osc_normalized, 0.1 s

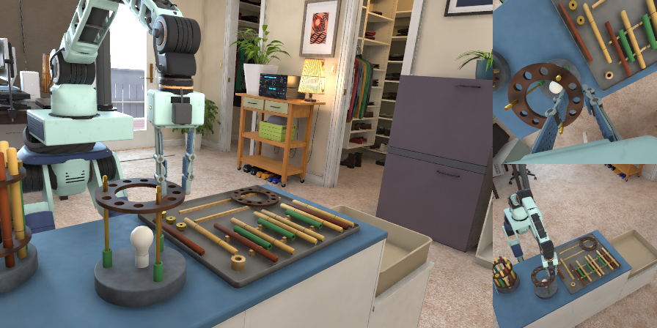R 646 -5 904, 0 1 -100, 27 96 1, 33. Base. Camera 1232 -363 1131, -71 66 -25, 67 74 7

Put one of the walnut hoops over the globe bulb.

[0.001, 0.000, -0.122, 0.000, 0.000, 0.000, 1.00, 0.000, 0.000, 0.000]
